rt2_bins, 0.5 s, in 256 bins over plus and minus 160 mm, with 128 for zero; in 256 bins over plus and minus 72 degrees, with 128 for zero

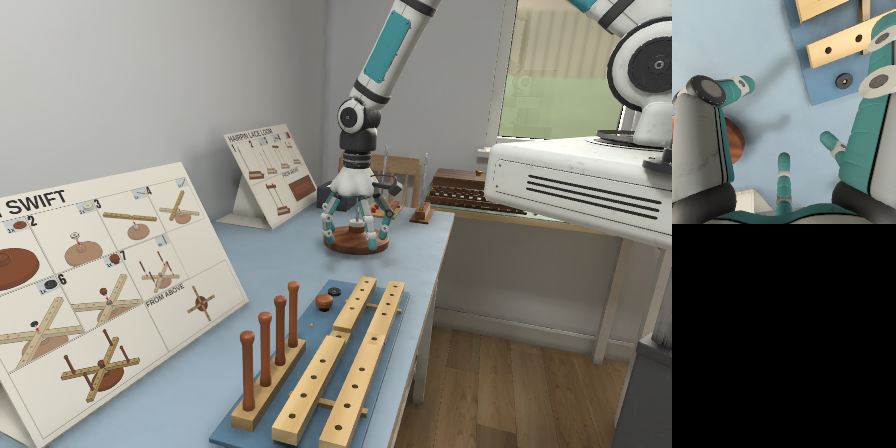R 531 146 106, 1 0 -100, 59 80 0, 104, tips 0 -64 146, 112 -36 129, 34 47 147, -34 47 146, -113 -36 129. Camera -209 736 428, 77 -56 -31, -58 -81 4

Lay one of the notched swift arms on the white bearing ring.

0 45 199 114 128 128 110 149 128 139 128 128 128 128 120 116 128 136 117 128 128 128 128
